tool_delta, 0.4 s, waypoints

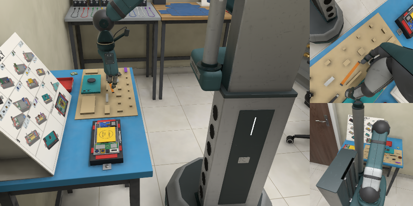R -164 476 966, -16 80 58, 22 60 -77, 49, tips 15 3 124, 15 90 125, 7 43 74. Base. Camera 542, 1 53 85, 100 -3 0

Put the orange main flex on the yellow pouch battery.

R501503500500508529475t501518482i501480483m500500500 B500500500
